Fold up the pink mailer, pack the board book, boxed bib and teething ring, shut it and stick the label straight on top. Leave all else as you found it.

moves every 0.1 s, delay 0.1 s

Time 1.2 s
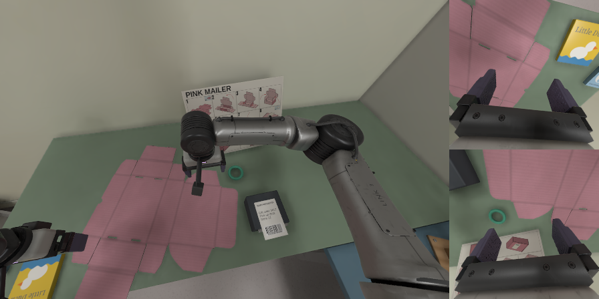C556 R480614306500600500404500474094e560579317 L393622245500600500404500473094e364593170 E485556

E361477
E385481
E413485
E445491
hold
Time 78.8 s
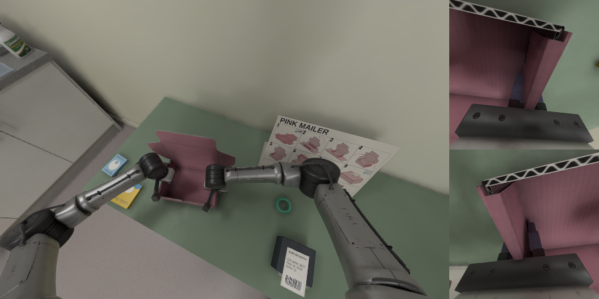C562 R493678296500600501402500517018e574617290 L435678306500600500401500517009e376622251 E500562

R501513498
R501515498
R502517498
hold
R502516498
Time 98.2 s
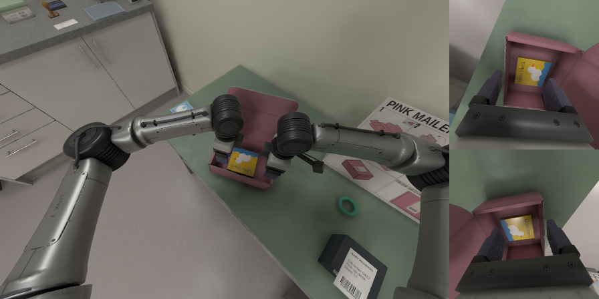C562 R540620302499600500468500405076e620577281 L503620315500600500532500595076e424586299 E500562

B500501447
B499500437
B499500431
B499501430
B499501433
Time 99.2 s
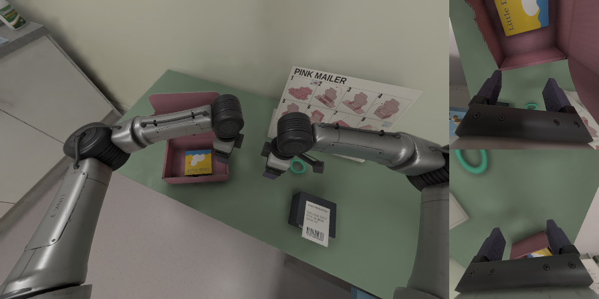C562 R540620302499600500468500405076e619577281 L503620315500600500532500595076e424586299 E500562

hold
hold
hold
R503502501500500500518 L497501498500498500518
R518510507500501500500 L479503491500490500500
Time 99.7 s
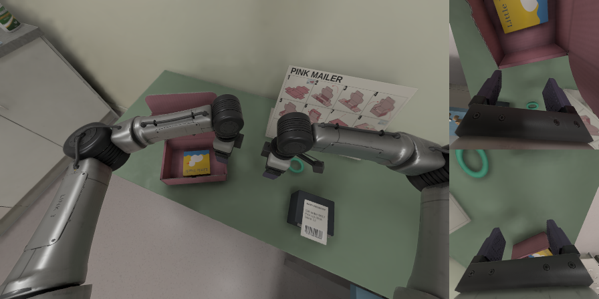C562 R540620302499600500468500405076e619577281 L503620315500600500532500595076e424586299 E500562

R534519513 L461506483500481500500
R543524514500502500500 L451508477500476500500
R544524515500502500500 L450507476500476500500
R544524516500502500500 L450507478499476500500
R544523517 L450507480499476500500
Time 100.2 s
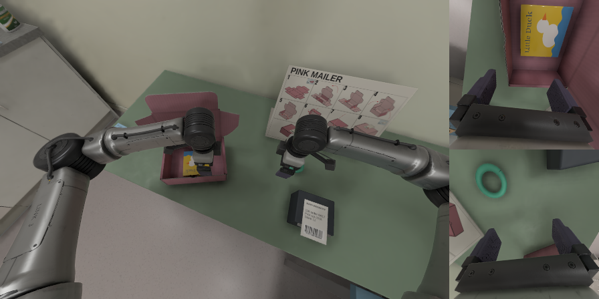C562 R557630309499600500466500406094e630581271 L484623306501600500501500600094e405590292 E500562

R544523516500502500500 L448507483499478501500
R541522514e512501483 L447505488500480501500
R526514509 L446504495500482500500
L446503501500485500500
L445503504499487500500
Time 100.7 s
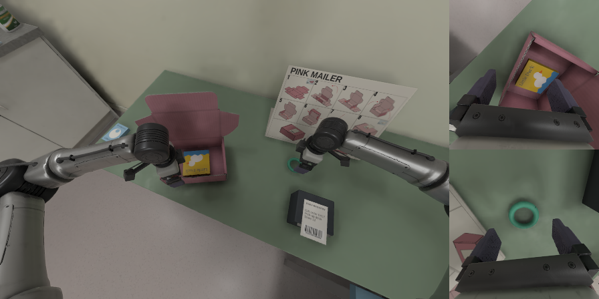C562 R578641316499600500463499407094e637583261 L457626299501600500463500593094e379591275 E500562

L445502505499487500500
L446502506500487501500
L446502506500488501500e474487462
L446502506500488500500e477485463
L446502507500487500500
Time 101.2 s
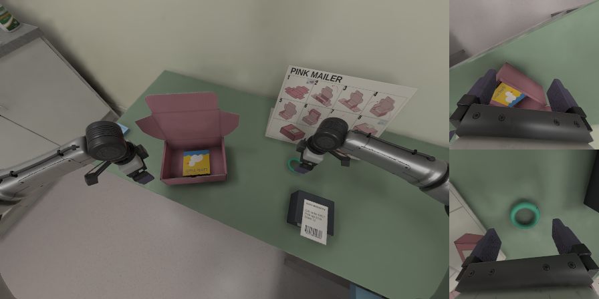C562 R578641316499600500463500407094e637583261 L428627301500600500442501581094e362586253 E500562

L448503511500488500500
L451505518500489501500
L457507528500489501500
L463509537500490500500
L468510543501492500500
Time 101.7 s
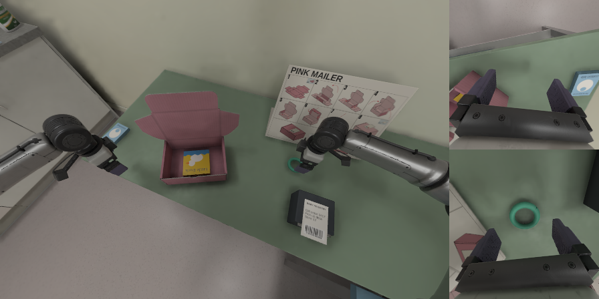C562 R578640316499600500463500407094e637583261 L401629309500600499425501566094e356582242 E500562

L472511546501493501500
L475512547500493501500
L475512547500493500500
L475511547501494501500e521505534
L475511547501494501500e525503537
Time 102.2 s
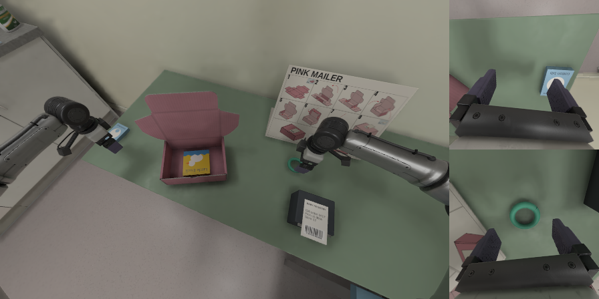C562 R578640316499600500463500407094e637583261 L385635333501600499417501555094e363586255 E500562

L476511547501493501500
L477510545501494500500
L486506530500496501500
hold
hold
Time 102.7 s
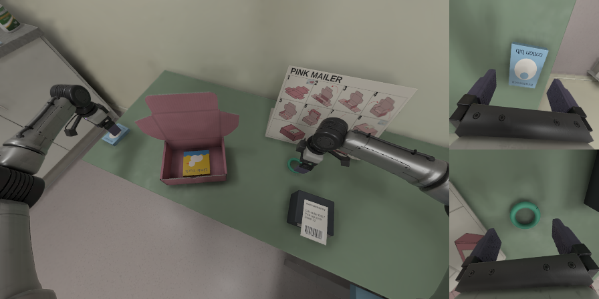C562 R578641316499600500463500407094e637583261 L372640354501600499411501546094e377588273 E500562

hold
hold
hold
L501500501
R500500500 L501500501
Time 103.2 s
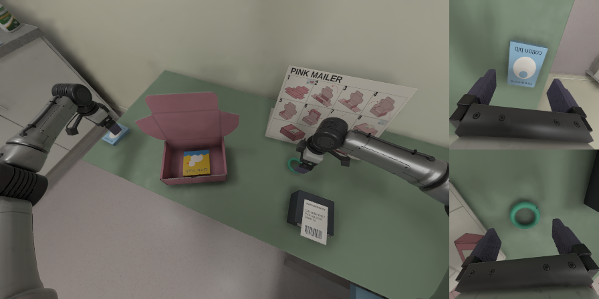C562 R578641316499600500463500407094e637583261 L372640355500600499411500546094e378588274 E500562

hold
hold
hold
R500512500500500500497 L500513499500500500497
R499523499 L499524498500500500496
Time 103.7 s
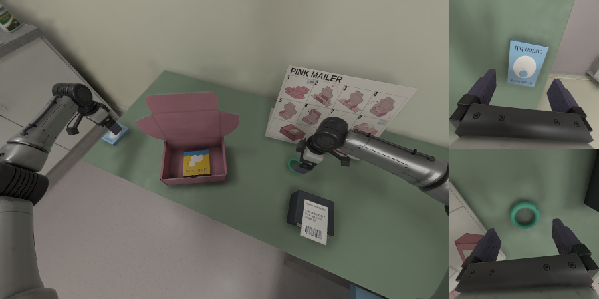C562 R578641316499600500463500407094e637583261 L372641355500600499411500546094e378588274 E500562

R499526499 L499527498
R499522500500500500497 L499523499
R499519500 L500519500501500500497
R499516500500500500497 L501516500
R500510500 L500510500
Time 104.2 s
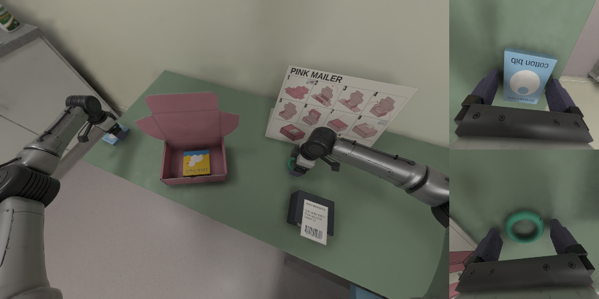C562 R577653316499600500464499407085e636588262 L372653354500600500411500546087e380594274 E500562

hold
hold
R500500500500500500497 L500500500500500500497
R500500500500500500496
L500500500500500500497
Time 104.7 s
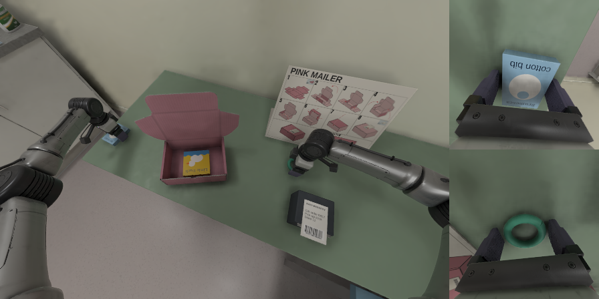C562 R577655316499600500463499407081e635589262 L372655354500600500411500546084e380595274 E500562

R500500500500500500497 L500500500
L500500500500500500497
R500500500500500500497
L500500500500500500497
R500500500500500500497
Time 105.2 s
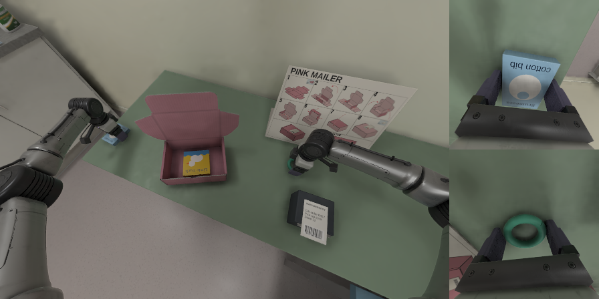C562 R577655316499600500463499407075e635589262 L372655354500600500411500546075e380595274 E500562

L500500500500500500497
R500500500500500500497
L500500500500500500497
hold
L500500500500500500497
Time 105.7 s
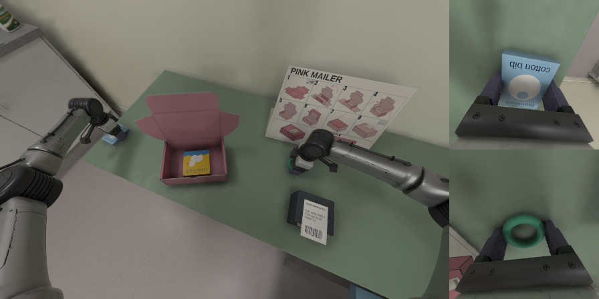C562 R577655316499600500463499407070e635589262 L372655354500600500411500546069e380595274 E500562

hold
hold
L500500500500500500496
L500500500500500500508
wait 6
R500500499 L499500499
hold
hold
hold
R500483500 L500481500
R500466500 L501462499
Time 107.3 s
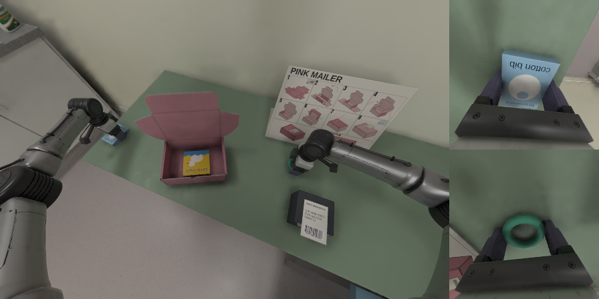C562 R577655316499600500463499407070e636589262 L372655354500600500411500546069e380595274 E500562

R500458501 L505455493e483480490
R500462500 L513460485499499499500e480482484
R500475500 L522472471499498499500e475488475
L530483460500498500500
L534488455500498500500
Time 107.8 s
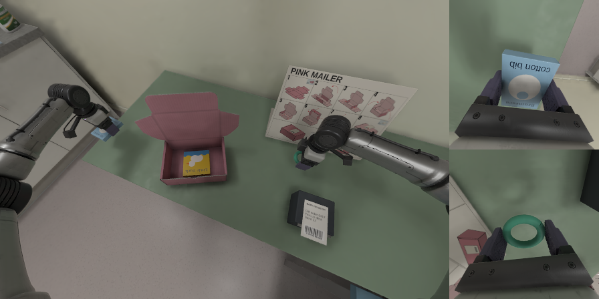C562 R577637316499600500463500407070e638583261 L377636348500600500410500544069e371587266 E500562

L535489455499498499500
L535489457499498499500
L535489457499498499500
L535489456499498499500
L536489457499497499500
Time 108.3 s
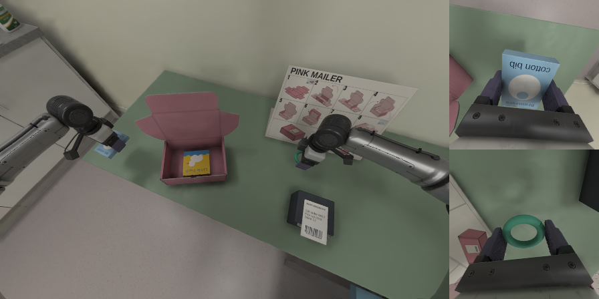C562 R577637316499600500463499407070e637583261 L395629325500600500409500541069e360585251 E500562

L540491462500496500500
L545493470500495500500e502499504
L551496484499492499500e511503521
L556498497499489499500e520508535
L557501506499488500500e526511542
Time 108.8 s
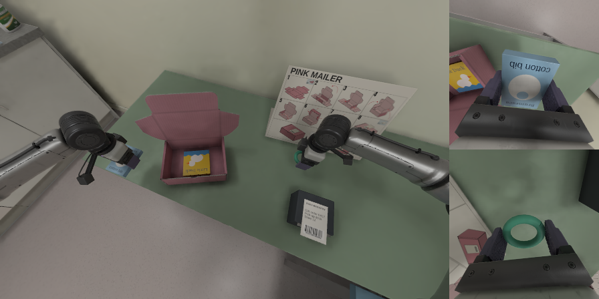C562 R577638316499600500463499407070e637583261 L418625307500600500405500532069e360584250 E500562

L557502510500488500500
L556503512500488499500
L555502512500488499500
L555502511500488500500
L555503511500488500500
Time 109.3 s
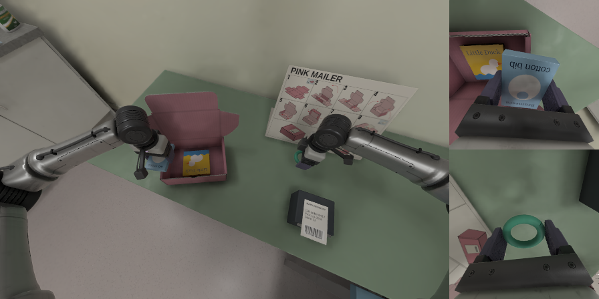C562 R577637316499600500463499407070e637582261 L450626313500600499400500508069e382591277 E500562

L551509511500489500500
L544516509501490500500
L526527505501494500500
L510536501
L501539499500499499500e501516495
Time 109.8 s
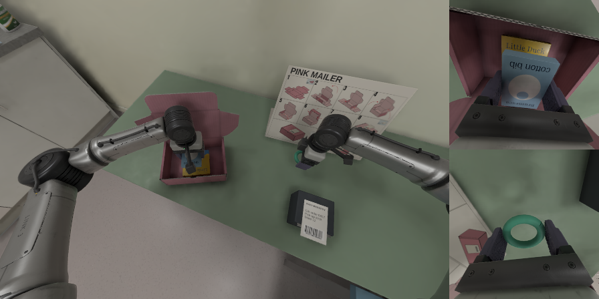C562 R577637316499600500463500407070e637582261 L471633317500600500400500492069e397597286 E500562

R496500500 L499536500
R478496501e490499514 L499527501
R458493502501501500500e480498527 L500518500500501500515
R447493503
R446493502 L498502500
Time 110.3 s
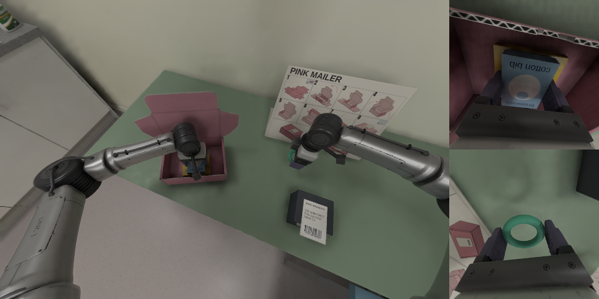C562 R568636316499600500463500407070e633582267 L472649317500600500400500492069e397604284 E500562

R446492502
R447493502499501500500 L500496500
R447493502 L500477501
R447492503500501500500e459499529 L499457501500500500497
R446492503e458496527 L496448501502501499500
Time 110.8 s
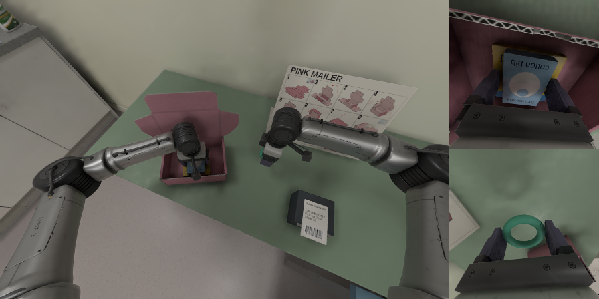C562 R540632317500600500462500408070e615584284 L472646317500600499400500492084e397602284 E500562

R447493502 L490451500504505497500
R447494500500501500500 L474465498508512492500
R447495500 L460478497513518488497
R445496499 L451486496516521486500
R446497498500501501500 L451488497517522485497
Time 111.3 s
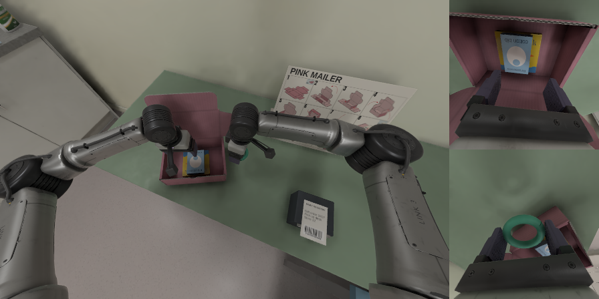C562 R512629318500600500460500408070e590583297 L462625317512599511401511509078e383593278 E500562

R447497498 L453489498517523484500
R448497499500501500500e449496508 L455490500517524484497
R447498499500501500500e448495505 L457490503518524485500
R450502499501501500500 L460490506518523485497
R464515499501501500500 L464490509517522485500
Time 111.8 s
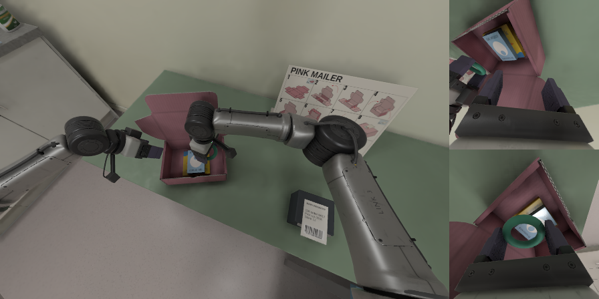C562 R483627317500600500459499409070e563582302 L437619316547584528420527554072e358588246 E500562

R480527499 L467491512517522485497
R493533500 L471492517518523485500
R499532501 L473492523518523485497
R501526501 L479491533518522485500
R501517500500500500513 L486492543516521486497e522525542
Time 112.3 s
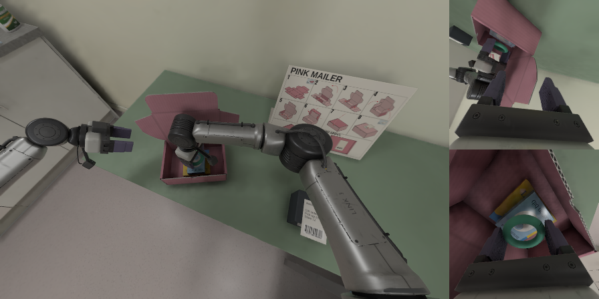C562 R472640317500600500458500409070e552590300 L419614324578558524457521588063e355588236 E500562

R501508501 L495494549514519488500
L505494550512516490497
L524496538509511493500
R500498499 L539498523505506496497
R500484498 L531500510
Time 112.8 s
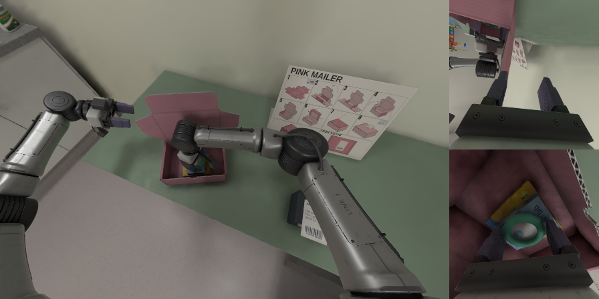C562 R472645317500600500458500409080e552592300 L418610347593535508489504599057e371600261 E500562

R500467499e502479504 L513500503
R499458501e502475504 L501499500500500501500
R499459501e500475504
R500473500e501485502 Le499499500
R501490499
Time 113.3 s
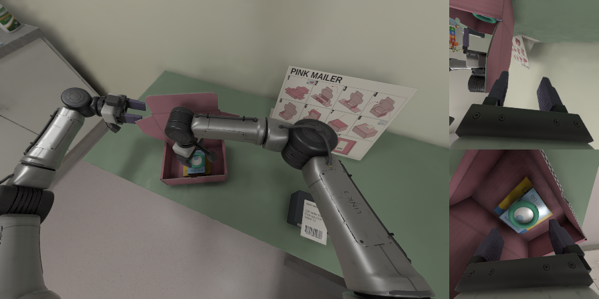C562 R472629317500600500458500409083e553583301 L426610349594534507491503600054e374601265 E500562

hold
hold
R517486503501497506492 L500501500
R535472505501494511500
R546465506502492512500
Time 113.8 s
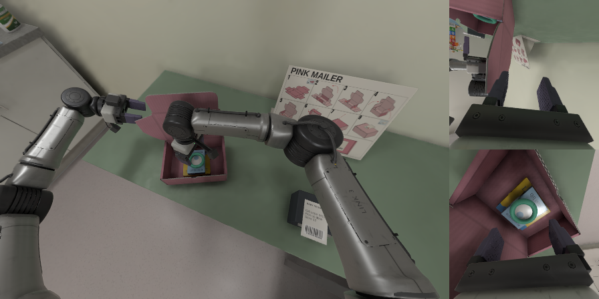C562 R474624317496600501459499409083e557581302 L426610349594534507492503600054e375601265 E500562

R545466506502492512500
R542466505502492512500
R541466505501492513492
R542466506501492513500e550495485
R541468510502492514492e546498483
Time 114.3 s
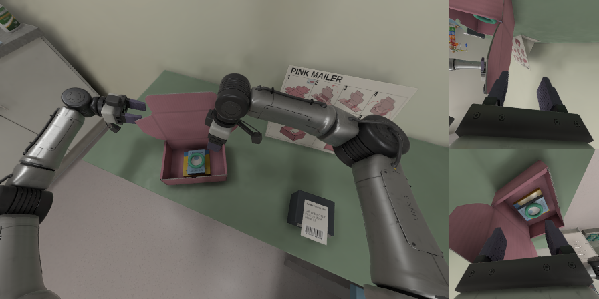C562 R497606320473596502474495404068e587579298 L426611349594534507491503600054e374601265 E500562

R529474522503488519500e536508484
R514484535503485524492
R496496545504484527500
R485504546504485525492
R487506530503490516500
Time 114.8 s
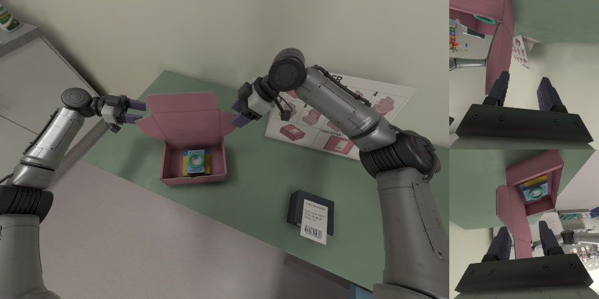C562 R509594334440580496499495400052e600585292 L426611349594534507491503600054e374601265 E500562

R494503511
hold
hold
hold
hold
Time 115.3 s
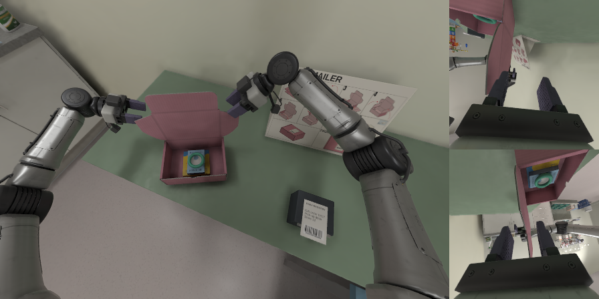C562 R506596342429570493508498400044e596590293 L426611349594534507492503600054e374601265 E500562

R499500500
R499500500
R499500500
hold
hold
hold
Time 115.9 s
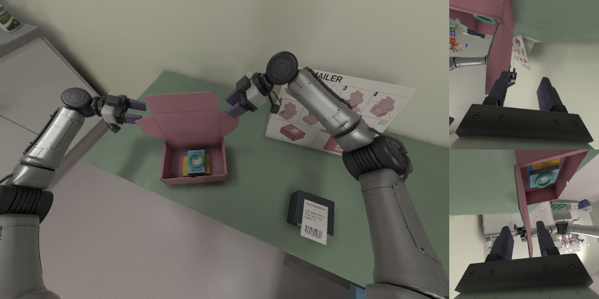C562 R506596342430571493508498400044e596590294 L426611349594534507492503600054e374601265 E500562

Re503494500
Re506483501
R500500500e508475501
Re510473499
Re508474499
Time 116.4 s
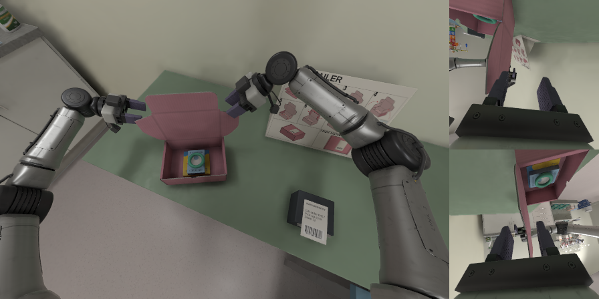C562 R505596342430571493508498400044e598584294 L426611349594534507492503600054e374601265 E500562

Re506474499
Re504474500
Re502481499 Le500501499
hold
hold
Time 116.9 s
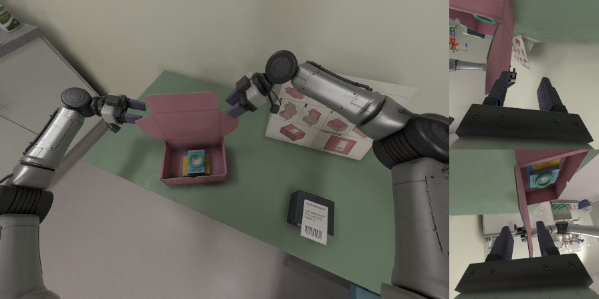C562 R505596342430571493508498400044e601571293 L426610349594534507491503600054e374601265 E500562

hold
R500500500
hold
R495506499
R486515498500500500492 L501500499
R480520497
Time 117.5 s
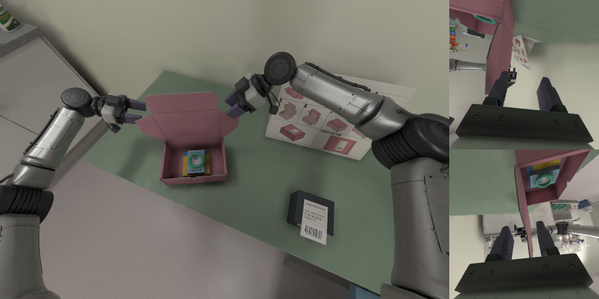C562 R504598342430571493508498400044e600571293 L426611349594534507492503600054e374601265 E500562

R480520498
R484517498
R489512499500500500492e492504503
R493507500500500500492e495499502
R497503500500500500492e498498501
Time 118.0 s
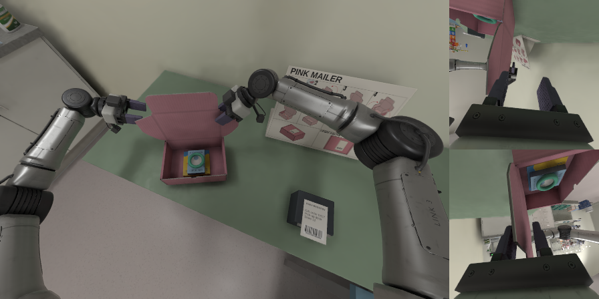C562 R495607340430571492509498400028e594576296 L427611349594534507492503600054e374602265 E500562

R500501500500500500492e500500500
R500498500500500500492
R500500500500500500492
R500500500500500500494 L500500500
R500500500500500500495
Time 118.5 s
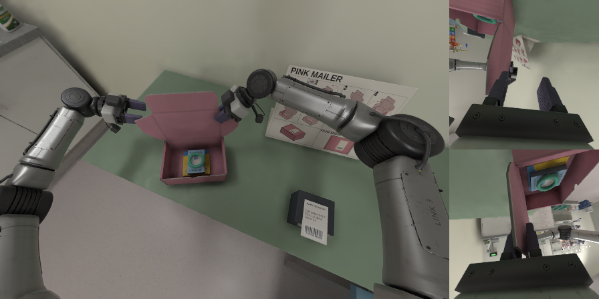C562 R495607340430571492509498400009e594575296 L427610349594534507492503600054e374601265 E500562

hold
R500500500500500500497
hold
L502500492
L506499479
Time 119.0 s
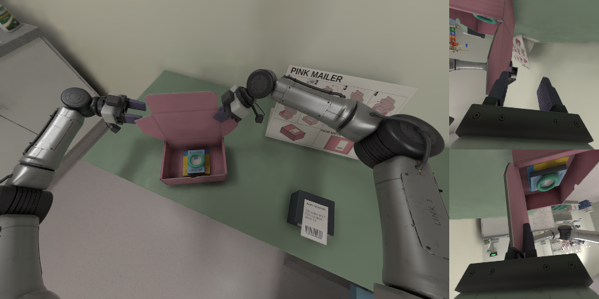C562 R495607340430571492509498400002e594575296 L427610349594534507492503600054e374601265 E500562

L511499470e482498476
L517500469e484498477
L526500473e489499483
L533500478
L536500487
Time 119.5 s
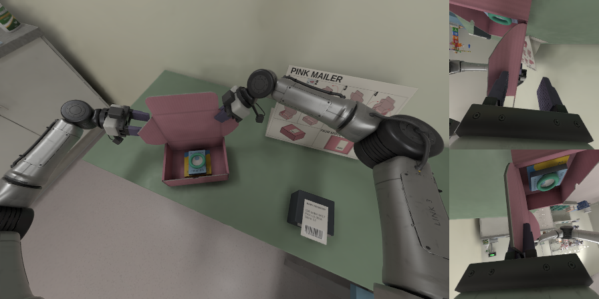C562 R495607340430571492510498400002e594575296 L435610335594534507491503600054e367601255 E500562

L537500497500500500492
L531500506
L521499512
L510500511
L503500506
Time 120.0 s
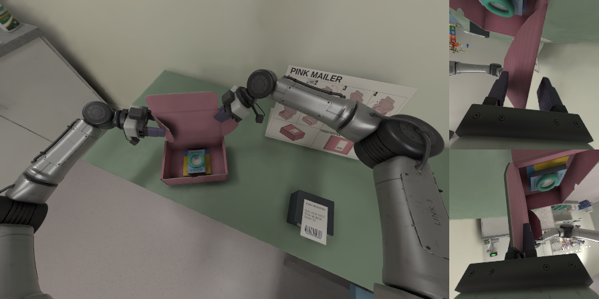C562 R495607341430571492508498400002e594575296 L450610335594534507492503600051e370604259 E500562

L500500502500500500492
hold
L499500501500500500492
hold
L500500501500499500492
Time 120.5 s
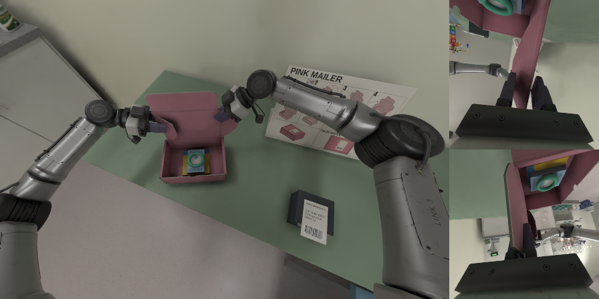C562 R495607341430571493508498400002e594575296 L450610336594534506492503600031e372604260 E500562

L500500500
L499500500500500500492
hold
L500500501500500500494
hold
